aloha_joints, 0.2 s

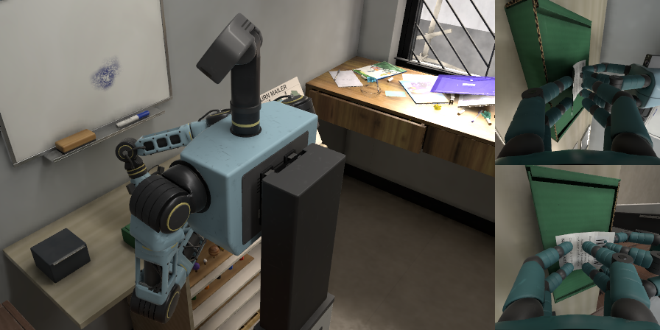R joints 66 4 -83 49 -94 95 46, 453 -29 925, -42 1 -91, -91 1 42, 12, tips 19 -14 131, 19 14 131, -19 14 131, -19 -14 131. L joints 5 10 -68 106 -46 -77 -108, 401 -28 932, 85 -1 -53, 53 -1 85, 14, tips 19 15 131, 19 -15 131, -19 -15 131, -19 15 131. Torso joints 819. Base. Camera -511 680 1865, 53 -65 -55, -78 -63 0
[0.090, 0.182, -1.194, 1.848, -0.795, -1.338, -1.892, 0.12, 0.019, 0.015, 0.131, 0.019, -0.015, 0.131, -0.019, -0.015, 0.131, -0.019, 0.015, 0.131, 1.147, 0.066, -1.450, 0.861, -1.641, 1.662, 0.805, 0.11, 0.019, -0.014, 0.131, 0.019, 0.014, 0.131, -0.019, 0.014, 0.131, -0.019, -0.014, 0.131, 0.819, 0.000, 0.000, 0.000]

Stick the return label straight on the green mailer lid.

[0.094, 0.179, -1.190, 1.843, -0.789, -1.335, -1.894, 0.12, 0.019, 0.016, 0.131, 0.019, -0.014, 0.131, -0.019, -0.015, 0.132, -0.019, 0.015, 0.131, 1.140, 0.056, -1.453, 0.835, -1.643, 1.655, 0.789, 0.22, 0.018, -0.025, 0.134, 0.019, 0.014, 0.131, -0.019, 0.015, 0.131, -0.019, -0.026, 0.134, 0.818, 0.000, 0.000, 0.000]
